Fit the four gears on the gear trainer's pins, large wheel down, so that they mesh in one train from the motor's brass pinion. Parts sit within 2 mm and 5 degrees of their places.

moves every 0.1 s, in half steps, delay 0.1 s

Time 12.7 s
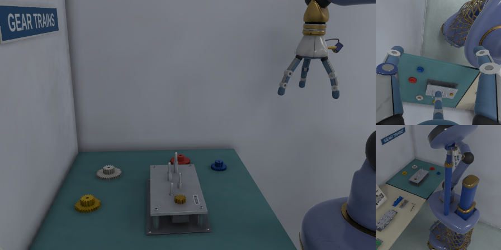C518 R586547482500600500481500402142t500418647i571541647m429541647e645488426

hold
R500494500
R500482500e500482500
R500468500e500464500
R500456500e500456500
R500446500e500458500
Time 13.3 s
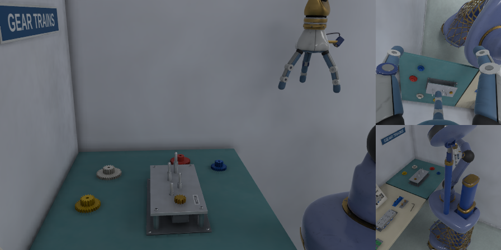C518 R586543482500600500481500402142t500418647i571541647m429541647e645484426

R500450500e500458500
R500456500e500458500
R500460500e500458500
R500458500e500458500
R500462500e500458500
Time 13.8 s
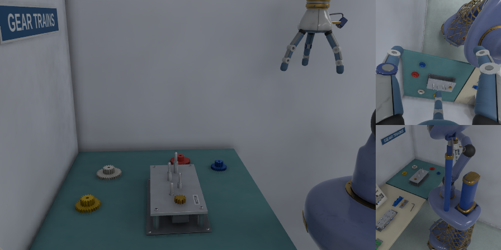C518 R586529482500600500481500402142t500418647i571541647m429541647e645473426

R500472500e500458500
hold
hold
R500498500
hold
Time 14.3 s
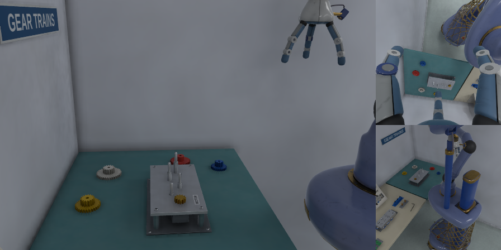C518 R586524482500600500481500402142t500418647i571541647m429541647e645465426

hold
hold
B506499500
B516498500
B526497500
B534496500
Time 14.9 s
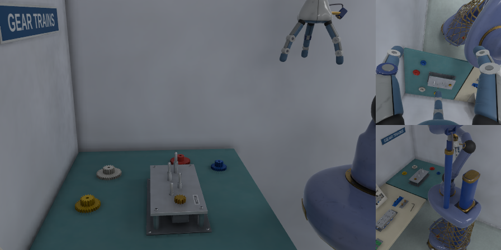C518 R584524483500600500481500402142t500418647i571541647m429541647e642466427

B539495500
B540495500
B539495500
B534496500
B525497500
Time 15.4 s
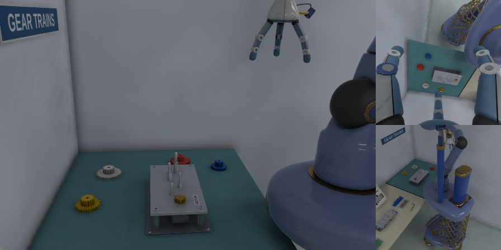C518 R564524489500600500481500402142t500418647i571541647m429541647e622465433

B515498500
hold
hold
hold
hold
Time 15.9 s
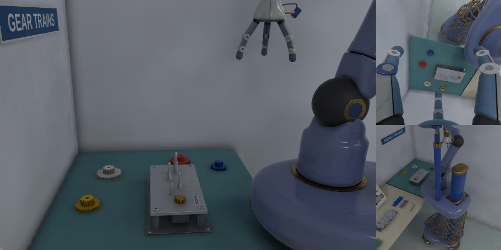C518 R557524491500600500481500402142t500418647i571541647m429541647e615465435

R480512490500506500500t500502500i498499500m502499500
R459526480500512500500t500508500i493496500m507496500
R434538470500516500500t500512500i490494500m510494500
R420546464500518500500t500511500i491495500m509495500
R414552460501518502500t500508500i491495500m509495500
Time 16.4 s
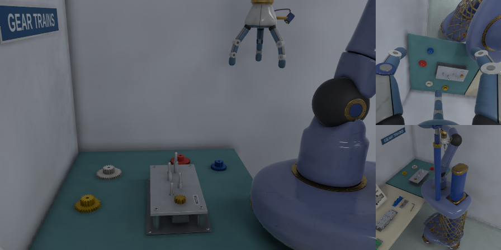C518 R549529488500600500474500404132t500426647i564537647m436537647e610463434

R411554459501518502500t500506500i491495500m509495500
R411552459501520502500t500505500i491495500m509495500
R411554459499520503500t500505500i491495500m509495500
R412554461499520503500t500507500i491495500m509495500
R412552461501522502500t500508500i491494500m509495500
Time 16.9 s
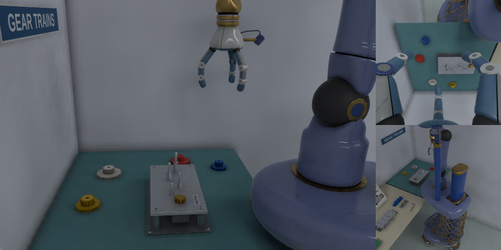C518 R525544477501600500457500410104t500437647i550529647m449529647e588459431

R409552460501522502500t500508500i490494500m510494500
R409554460499522503500t500508500i490494500m510494500
R410554462499524503500t500508500i490494500m510494500
R410554462502524504500t500508500i489494500m511494500
R412554461502522504500t500509500i490495500m510494500
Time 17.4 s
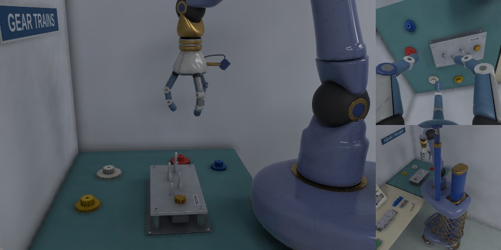C518 R500559466501600500439500421074t500450647i536521647m464521647e559461422

R412556461501522502500t500512499i495497499m505497499
R410556462499522503500t500512499i496498499m504498499e414548469
R410556462500522504500t500503499m503498499
R410556462502522504500t500507498i487492496m513492496
R410556462499522503500t500501500i499500500m501500500
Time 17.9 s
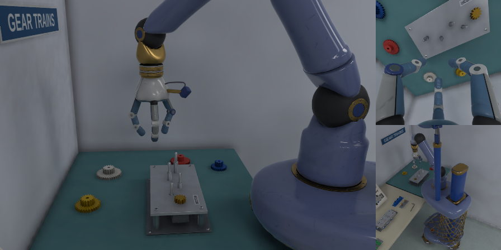C518 R479572456501600500426501433050t500464646i527516646m473516646e535473414

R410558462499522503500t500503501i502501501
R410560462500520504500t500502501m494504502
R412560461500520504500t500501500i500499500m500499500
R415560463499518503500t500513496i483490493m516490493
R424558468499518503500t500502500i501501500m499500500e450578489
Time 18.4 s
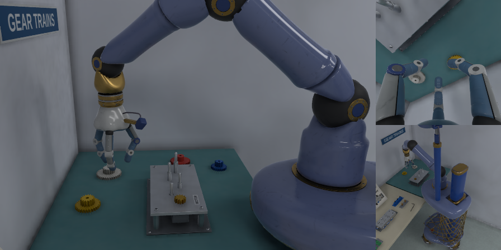C518 R453590444501600500413501451044t500468646i525515646m475515646e517492409

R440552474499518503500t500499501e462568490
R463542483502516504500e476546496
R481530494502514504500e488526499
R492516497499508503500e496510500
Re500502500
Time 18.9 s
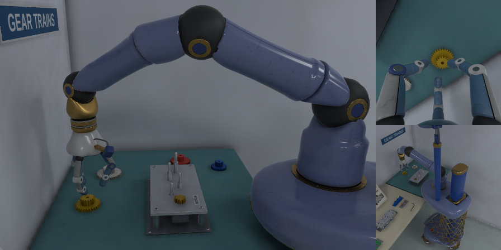C518 R440603438501600501406501465044t500470646i526515646m474514646e507508408

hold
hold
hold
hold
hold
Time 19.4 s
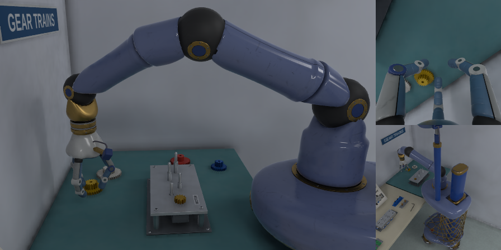C518 R439604438500600500406500466044t500470646i526515646m474515646e507508408

hold
R496496524
R491492549
R486494576
R481500589
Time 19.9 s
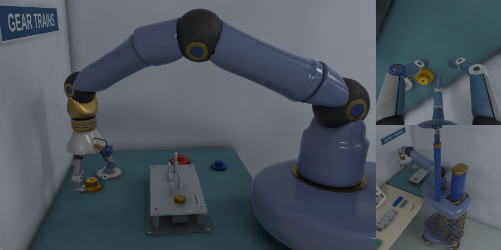C518 R438603443501600500406501466044t500470646i526515646m474515646e506509411

R483520579
R489536559
R494540529
R498534510
R500520500
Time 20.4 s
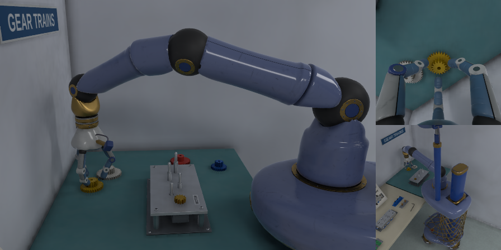C518 R435609460501600500406501466044t500469646i526515646m474515646e502518425

hold
hold
hold
Rt500505500i496498500m504498500
hold
Rt500505500i496498500
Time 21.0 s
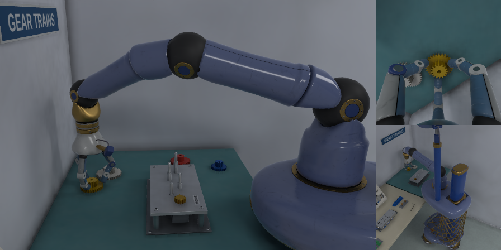C518 R435612460500600500406500466043t500470646i526515646m475514646e502519425

Rt500505500i496498500m504498500
Rt500505500i496498500
Rt500505500i501500500m499500500
Rt500501499i497498499m503499499
Rt500505497i490494496m510495496
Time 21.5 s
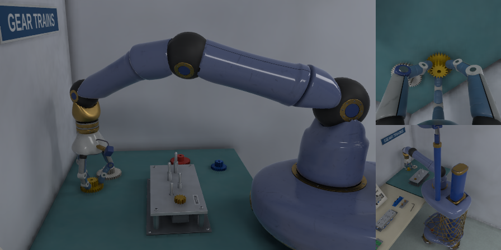C518 R435611460500600500406500466033t500478647i522513647m478512647e502519425

Rt500509496i484491493m516491493
Rt500511495i483491492m517491492
hold
Ri483493492
Rt500510496
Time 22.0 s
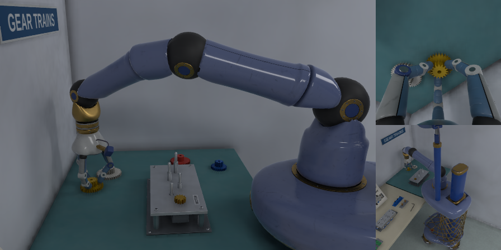C518 R435612460500600500406500466029t500480645i521511646m479511646e502519425

hold
hold
R502486499
R505470497
R513448494e513462480
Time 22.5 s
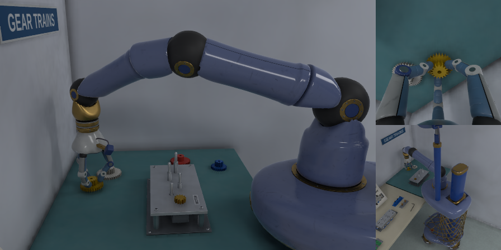C518 R435610460500600500406500466029t500480645i521511646m479511646e502519425

R520436490i483493492m517493492e516452474
R520440490
R516456492
R509478496
hold
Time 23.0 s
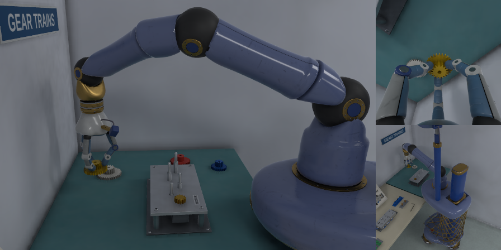C518 R439596458500600500406500466029t500480645i520512646m479511646e506508420

hold
hold
R520492490500510500500
R541486480500518500500t500509496i482494492m517494492
R566478467500522500500
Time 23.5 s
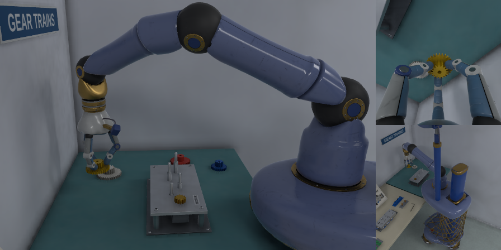C518 R442595457500600500404500471029t500480645i520512646m479511646e507505419

R583472460500526500500
R592470455500528500500e560430444
R594470452501528497500
R596472451501528497500
R597474453499528498500
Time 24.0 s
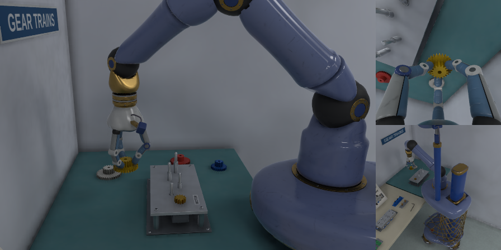C518 R465588445499600501400499495029t500480645i520512646m479512646e521487405

R597478453499530498500
R593484453501528497500t500508497m518494492e574454468
R582492458501528497500e565466473
R568500467499526498500e550476480
R543512479499524498500e524492486
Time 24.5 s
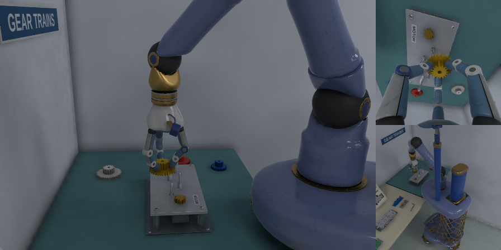C518 R489584434499600501402498522029t500480645i520512646m479512646e542473398

R522518489501520497500
R507512496501512497500
hold
R501500502
hold
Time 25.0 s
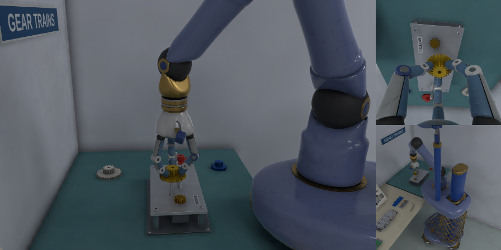C518 R493587432500600501406499533029t500480645i520512646m479512646e545472395

hold
R498504496i482494492m519495492
R497508495498498501500
R497510495
R498510496498498501500
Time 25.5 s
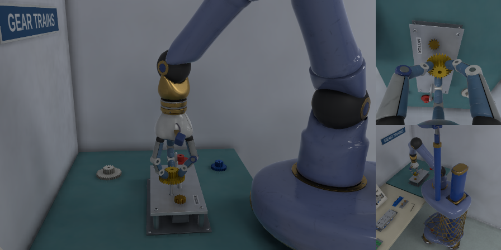C518 R493588431500600500405499532029t500481645i520512646m479512646e544473395

R501512497
R502514499
R500516500
R500518500t500507498
R500518500
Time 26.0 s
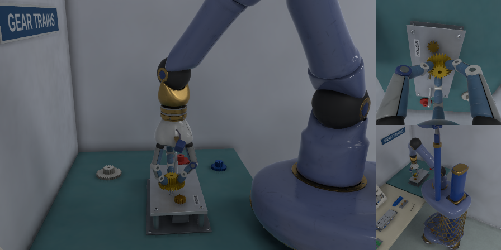C518 R493592431499600500405499532029t500481645i520512646m479512646e541474395

R500516500
R500514500
R500514500
R500512500
R500508500
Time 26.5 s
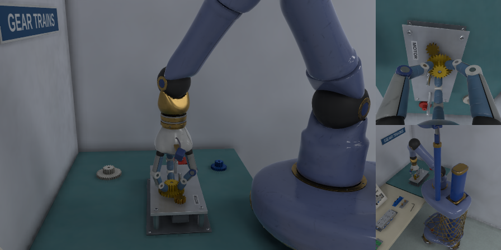C518 R493597430499600500405499532029t500480646i520512646m479512646e538476396

R500504500
Rt500506497i481495492
hold
hold
Rt500503499i490497497m510497497
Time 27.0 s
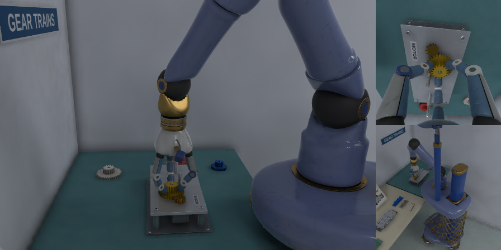C518 R493598430499600500405499532029t500481646i520513646m479512646e537476396

Rt500500501i500499500m501500500
Rt500499500i501500500m499500500
Rt500498500i501501500m499501500
Rt500498499i501501499m499501499
Rt500497500i502501500m498501500
Rt500492501i505503500m495503500
Ri504502500
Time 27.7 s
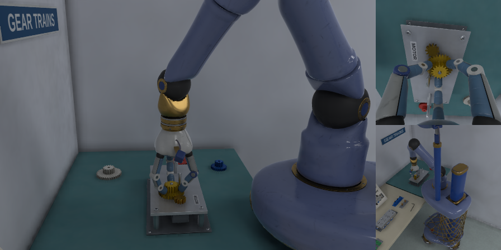C518 R493598430499600500405499532035t500477646i523514646m477514646e537476396

Ri502501500m498501500
Rt500498500
R501488502
R501466502
R510452515500502500500
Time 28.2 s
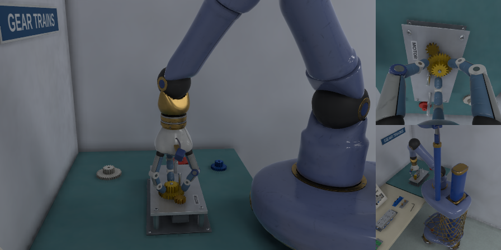C518 R493596431499600500405499532045t500470647i526515647m473516647e538476396

R523452542500504500500e532476515
R535464567500506500500e520480528
R546480584501506497500
R550496593501506497500
R551508595501506497500
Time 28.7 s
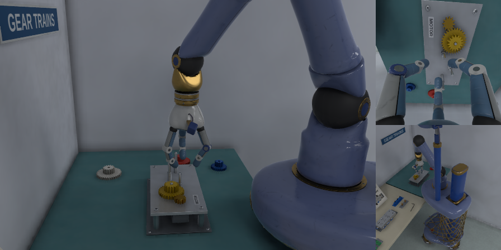C518 R501586447499600500407499536045t500470647i526515647m473515647e545470402

R551516595502508499500
R553520594502508499500e469510551
R553524594502506499500e462516554
R549528592501506497500e462520563
R548532590501508497500e465526570
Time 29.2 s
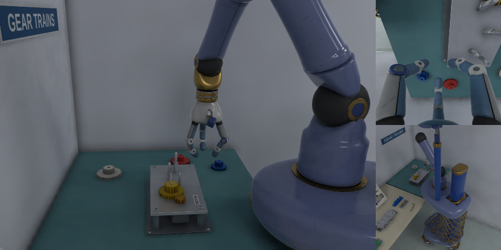C518 R515592473499600500409500541045t500470647i526515647m473515647e538471417

R548534590500508500500e467530574
R544536581500506500500
R536538569502506499500
R526536548502506499500
R514530524502506499500
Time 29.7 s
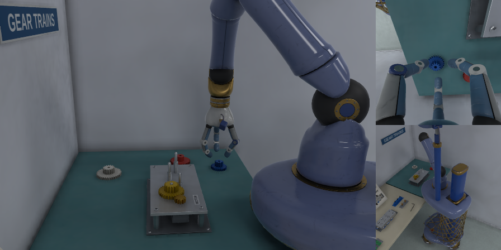C518 R526602494500600499412501547045t500470647i526515647m473515647e529479437

R506520508
R501510502
hold
hold
hold
R500512504
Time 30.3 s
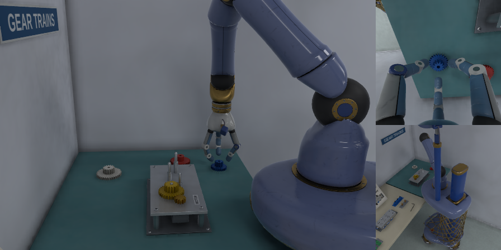C518 R527606496501600500413501549045t500470647i526515647m473515647e527482442

R502524508
R501528506
R499522503
hold
R500502500
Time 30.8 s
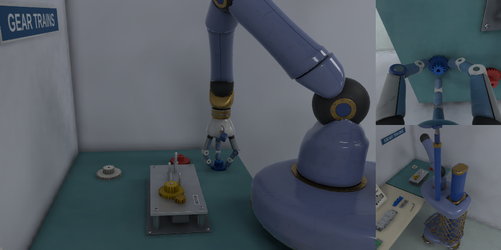C518 R527611498501600500413501549045t500470647i526515647m473515647e525486446

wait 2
Rt500503500i498498500m502499500
Rt500505500i496497500m504498500
Rt500505500m504498500
Rt500505500i496498500m504498500
Rt500505500i496498500m504498500
